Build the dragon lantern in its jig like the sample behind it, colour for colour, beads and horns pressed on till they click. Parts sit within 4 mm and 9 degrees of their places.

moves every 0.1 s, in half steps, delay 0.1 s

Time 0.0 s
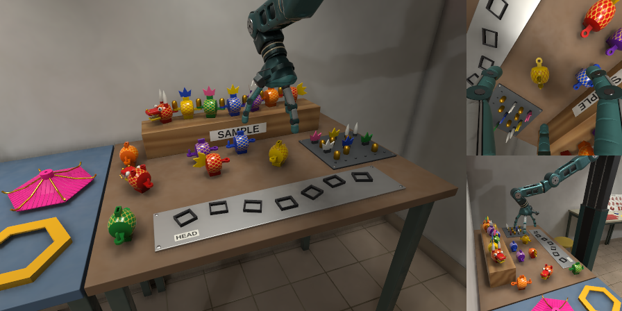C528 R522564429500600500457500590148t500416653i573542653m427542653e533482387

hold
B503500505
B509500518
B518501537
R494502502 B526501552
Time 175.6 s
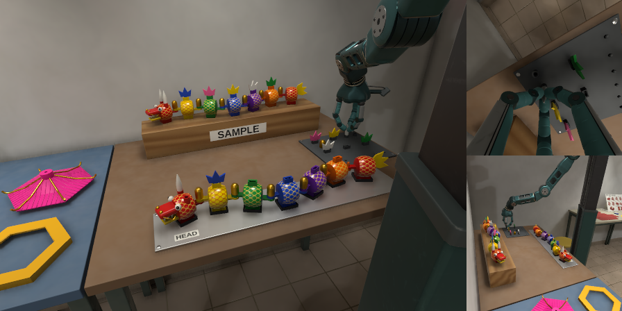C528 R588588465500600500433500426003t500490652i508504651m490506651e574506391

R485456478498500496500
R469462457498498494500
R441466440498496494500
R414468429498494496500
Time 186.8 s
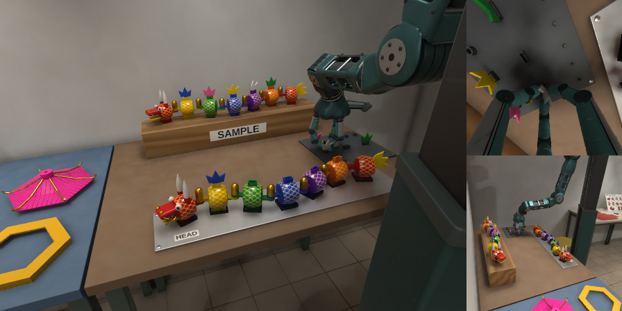C528 R564591440501600501431501427017t500484652i515509652m485509652e567517365

Rt500505500i496498500m504498500
Rt500505500i496498500m504498500
Rt500505500i496497500m504498500
Rt500499500i499500500m504498500
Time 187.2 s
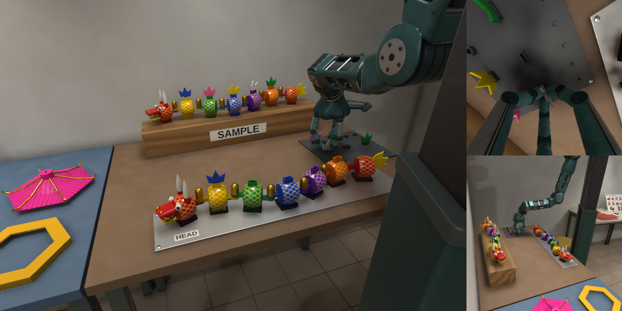C528 R564591440501600501431501427007t500490653i511507653m489506653e567517365

Rt500499500m505497500
Rm505497500
Rt500502499i497498499m502499499
Rt500505497i493496496m505497496
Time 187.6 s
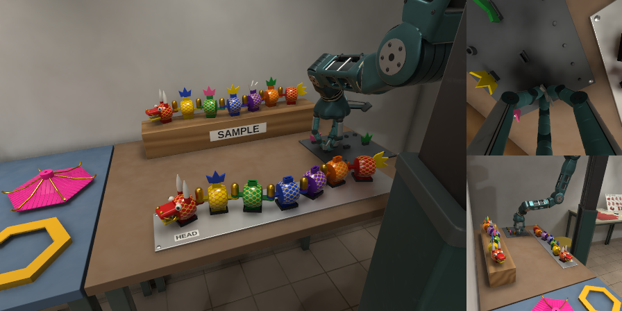C528 R564591440501600501431501427006t500489653i512507653m493504654e566517365

Rt500508496i489493494m509495494
Ri488493494m509495494
Rt500507497
Ri489494494
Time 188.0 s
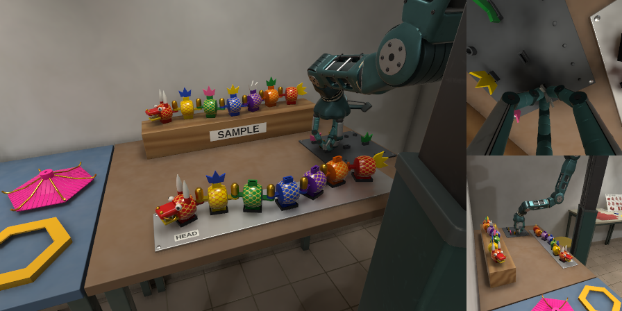C528 R564591440501600501431501427002t500492651i511506653m493504652e567517365

hold
hold
R500482500
R498464496
R491458484500496500500
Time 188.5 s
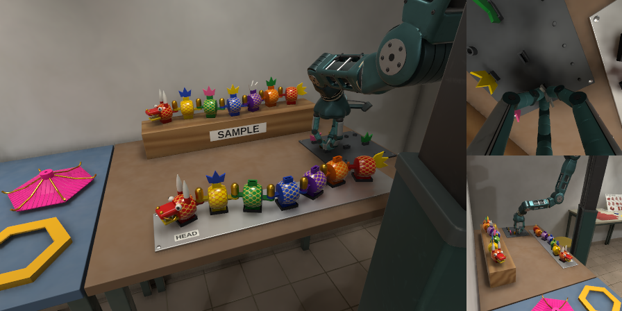C528 R564590440501600501431501427002t500492652i511506653m493504652e567517365

R482462466499490498500t500504498i491495495m507496496
R469462441499484498500t500505498
R455460417500480500500
R449458402500478500500t500506497i489494494m508495495
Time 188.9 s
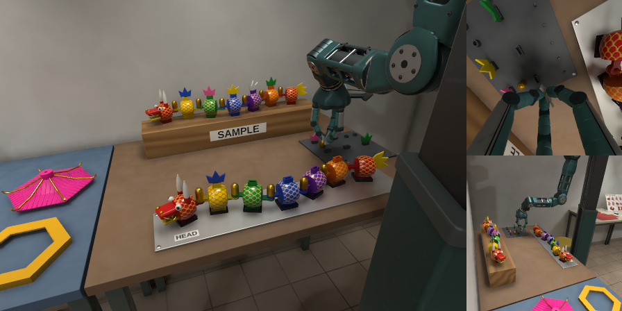C528 R560581433502600501436502423002t500492652i511506653m493504652e568518356

R449460398498478501500t500507496i488493493m509495494
R448464396499478503500m510494494
R449470393499476503500
R452480394497476503500
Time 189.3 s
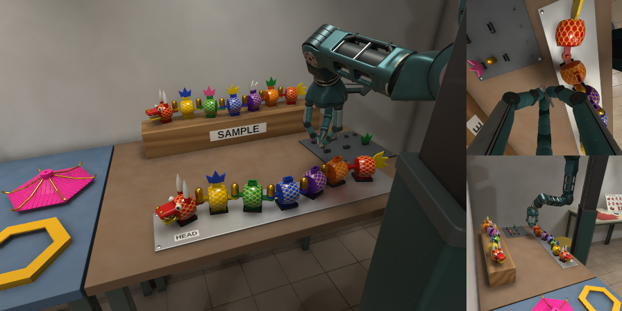C528 R549573412501600502450503414001t500492651i511506653m494504652e575519340

R457490401495478504500
R467500421496482502500
R478506446496486502500
R489508474
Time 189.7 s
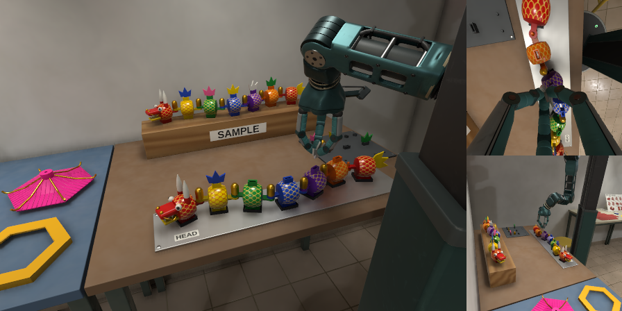C528 R540570391500600501464501407001t500492651i511506653m494504652e586517334

Rt500505497i489494494m508495495
Rt500504498i491495495m506496496
hold
hold
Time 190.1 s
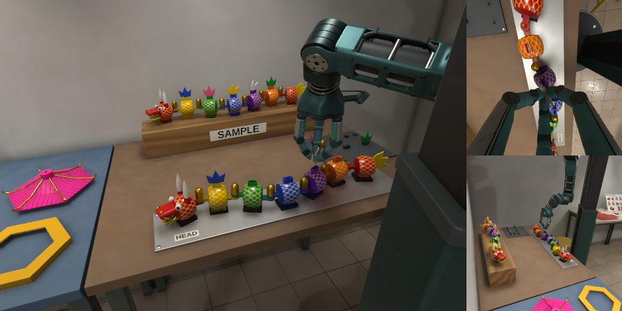C528 R539571388499600500467500406002t500492651i511506653m493504652e588517334

hold
hold
R497502503495500493500
R498504505490498487500
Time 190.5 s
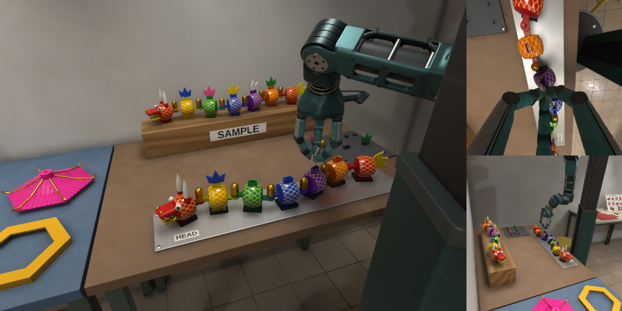C528 R539571388500600500467499406002t500492652i511506653m493504652e588517334

R498508505490498487500
R499510503494500490500
R498512501
R500514500
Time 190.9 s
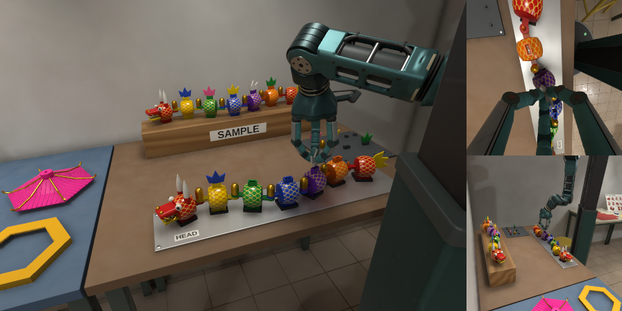C528 R539573389508599494467497406002t500492652i511506653m493504652e582518338

R502516499
R502516499
hold
hold
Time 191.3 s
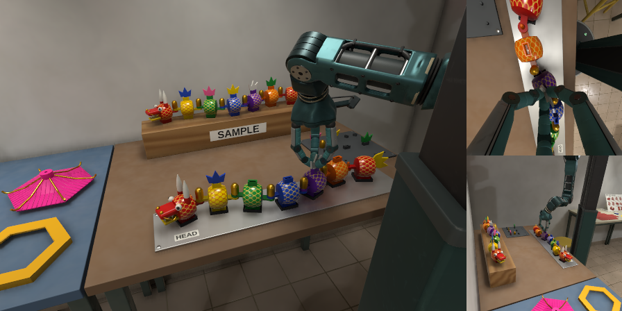C528 R539576389508599494467497406002t500492652i511506653m493504652e582518338

hold
R500500500t500503499i492496496m505497497
Rt500497500i498499498m499501499
Rt500491500i504502499m492504500
Rt500489501i506503500m490506501
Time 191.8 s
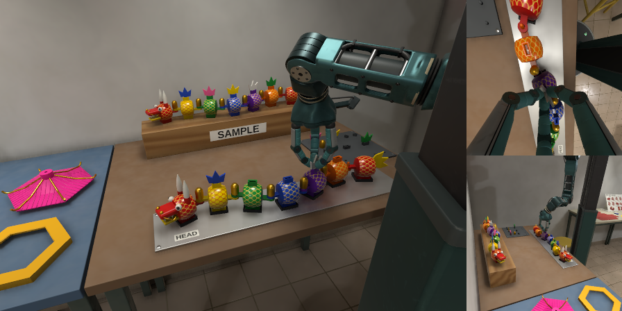C528 R539576389508599494467497406003t500491652i511506653m493504652e582518338

Rt500490501i506503500m490506501
Rt500496501m495503501
Rt500499500i501501500
hold
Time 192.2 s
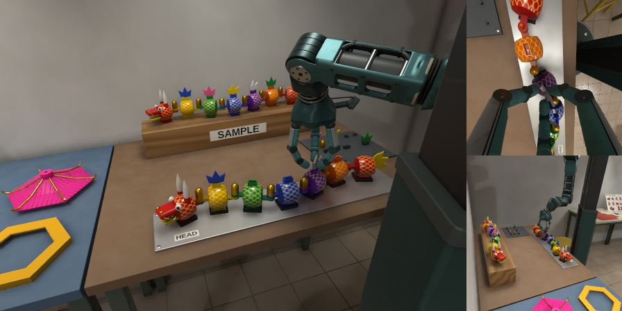C528 R539576389508599494467497406022t500480653i517510652m483510652e582518338

hold
hold
hold
hold
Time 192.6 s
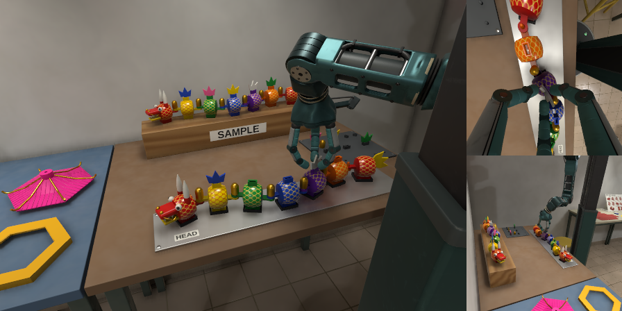C528 R539576389508599494467497406022t500480652i517510652m483510653e582518338

R498482501t500498500i501501500m499501500
R497464503
R499456507t500499500
R504460516500502500500
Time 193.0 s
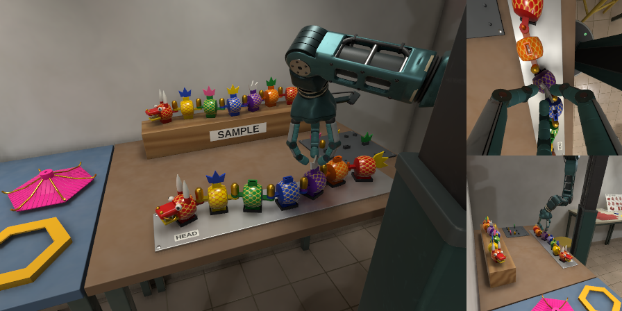C528 R538572389508599494467497406024t500479652i517510652m482510653e582518338

R515472541502506499500
R527488571503510501500
R538504592503512503500
R544516605503512503500
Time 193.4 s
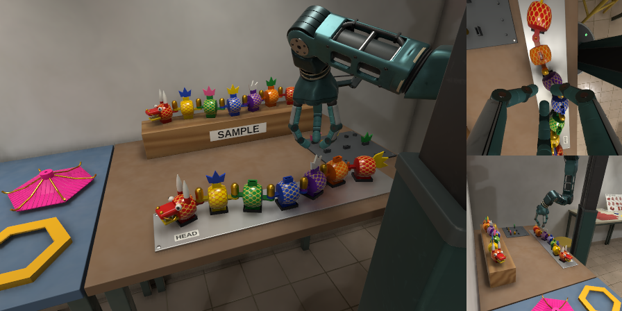C528 R541566398507600494463497407025t500479652i518510652m482511653e578519339

R544524607505514502500
R545530609505514502500
R544536607505512502500
R544538605505512502500
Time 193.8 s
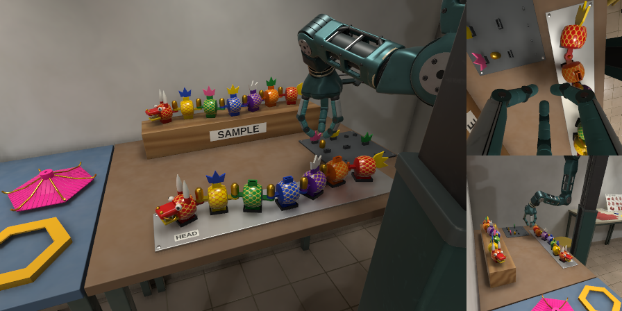C528 R551571420504600496454498411025t500479652i518510652m482511653e570519348

R542538602506512504500
R541536593506512504500
R532530571506510504500
R520522548505506502500
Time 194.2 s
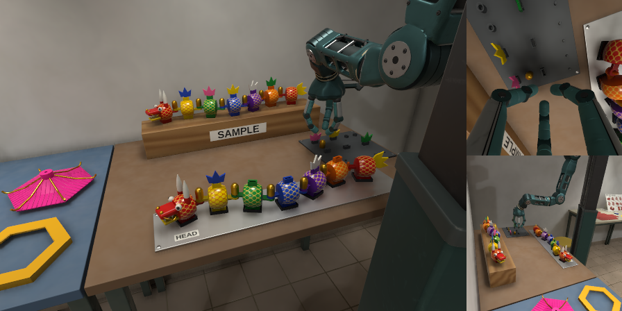C528 R560579442501600498447499416025t500479652i518510652m482511653e566517364

R507512523
hold
R499500498
hold
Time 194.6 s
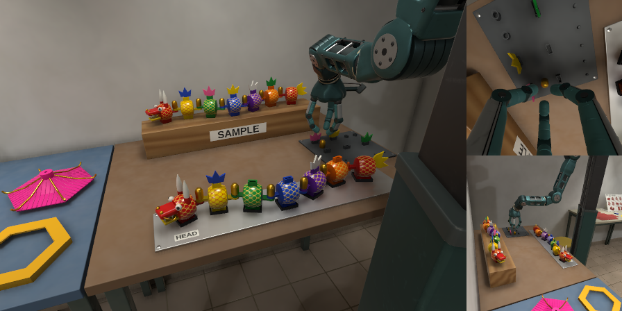C528 R563582448500600500444500417025t500479652i518510652m482511653e566515370

hold
hold
hold
R500516500
R499532498498502501500
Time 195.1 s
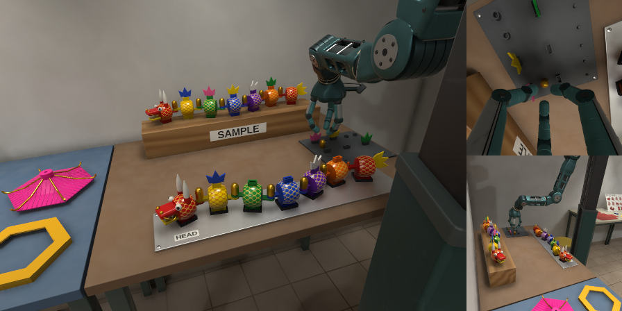C528 R563582448500600500444500417025t500479652i518510652m482511653e566515369

R499538498
R500536500
R500530500
R500522500
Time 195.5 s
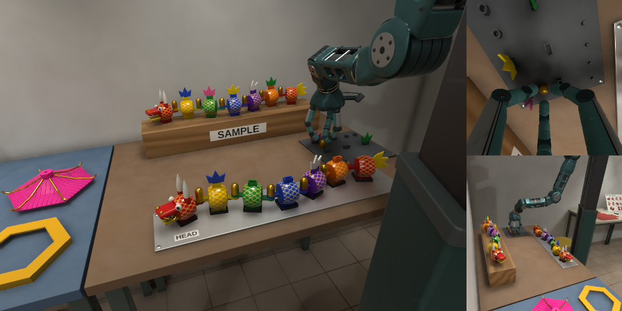C528 R562589448500600499444499417025t500479652i518510652m482511653e566515371

R500512500
hold
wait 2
Rt500505500i496498500m505497500
hold
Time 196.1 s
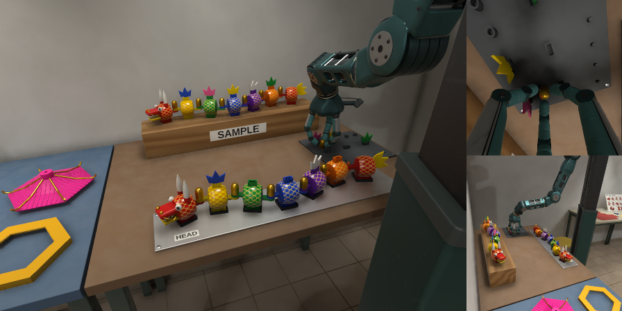C528 R562592448500600499444499417025t500479652i518510652m482511653e566515372

Rt500505500i496497500
Rt500505500i495497500m505497500
Rt500503500i498499500m505497500
Rt500505497i493496496m508495496
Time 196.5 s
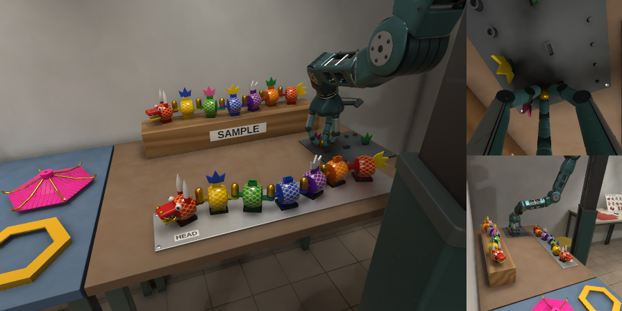C528 R562592448500600499444499417016t500484653i514508653m486508653e566515372

Rt500511494i485491491m515491490
Rt500516491i479488486m521488485
Rm520489486
Ri481489488
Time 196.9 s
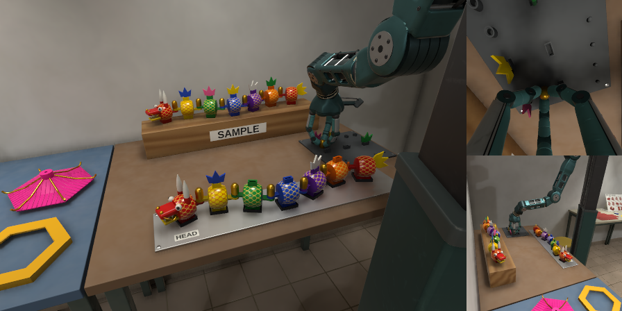C528 R562592448500600499444499417012t500485652i513508652m488507652e566515372

Rm519489488
hold
hold
R500482500
R500466496
